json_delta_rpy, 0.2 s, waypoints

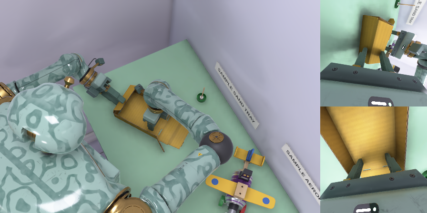R 417 -19 14, 0 0 -100, 99 17 0, 64. L 373 120 55, 17 -85 -50, 9 -49 87, 37. Base. Camera -59 -370 1383, 35 25 -90, 64 -77 3

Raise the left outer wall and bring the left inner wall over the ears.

{"right": {"position": {"x": -0.8, "y": 0.0, "z": -11.3}, "rotation": {"roll": 0.2, "pitch": -0.1, "yaw": 0.1}}, "left": {"position": {"x": 2.2, "y": -3.3, "z": -2.9}, "rotation": {"roll": 8.7, "pitch": 2.2, "yaw": 0.2}, "grip": 0.33}, "base": {"forward": -0.1, "left": 0.5, "turn_left": 0.1}}
